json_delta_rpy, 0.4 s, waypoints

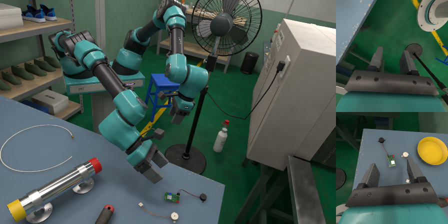R 943 -50 111, 61 55 -57, 75 -64 19, 68. L 734 119 133, -10 -20 -97, -96 29 4, 44. Camera 1316 -299 630, -70 45 -55, 46 88 14

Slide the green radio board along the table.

{"right": {"position": {"x": 32.7, "y": 35.0, "z": -57.4}, "rotation": {"roll": 11.0, "pitch": 4.8, "yaw": -20.7}}, "left": {"position": {"x": 9.8, "y": -6.4, "z": -31.8}, "rotation": {"roll": -2.3, "pitch": -1.8, "yaw": -19.3}}}
